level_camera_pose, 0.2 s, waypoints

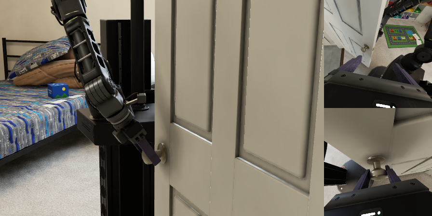R -30 432 1232, 52 81 26, 45 0 -89, 52. L 111 139 1499, -44 76 -47, -77 -5 64, 110. Camera 1311, 0 22 97, 100 -1 0
R492608558552581526545500411052 L528535625456576453423495564110

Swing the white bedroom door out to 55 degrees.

R481608551550582528549500413042
